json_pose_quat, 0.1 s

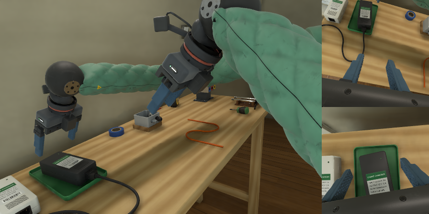R 1059 -219 93, 36 -26 -90, -58 -81 0, 97. L 766 -41 229, 48 -46 -75, -70 -72 0, 46. Camera 817 393 354, -10 -95 -29, -99 13 -7
{"right": {"position": [1.059, -0.219, 0.093], "rotation": [0.069, 0.927, -0.299, 0.217], "gripper": 0.097}, "left": {"position": [0.766, -0.041, 0.229], "rotation": [0.133, 0.866, -0.352, 0.329], "gripper": 0.046}}

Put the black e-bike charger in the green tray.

{"right": {"position": [1.036, -0.219, 0.131]}}
